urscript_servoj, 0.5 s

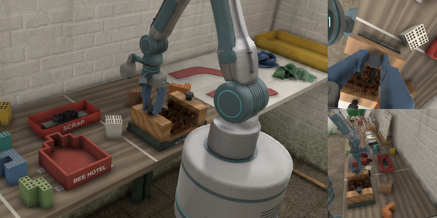R joints -5 20 134 1 26 82, 405 34 133, 0 1 -100, 98 20 0, 36. Torso joints 247. Base. Camera -560 900 843, 62 -62 -48, -66 -75 11
servoj([-0.0821, 0.3457, 2.3419, 0.0262, 0.4521, 1.4330])
rq_move(154)
set_torso([0.247])
set_base([0.000, 0.000, 0.0000])

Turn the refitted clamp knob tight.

servoj([-0.0378, 0.3355, 2.3617, -0.0035, 0.4516, 2.6103])
rq_move(185)
set_base([0.000, 0.000, 0.0002])
